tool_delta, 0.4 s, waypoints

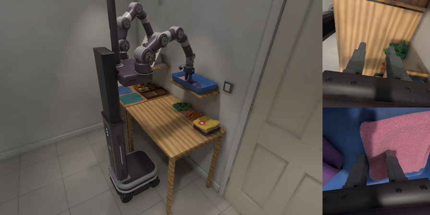R 257 598 1546, 2 99 14, -55 -11 83, 38. L -81 480 1724, 1 100 -4, 84 1 55, 41. Base. Camera 951, 1 50 86, 100 -2 0

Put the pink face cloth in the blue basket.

R501492495505500501507 L501499500501500500500 B500500500
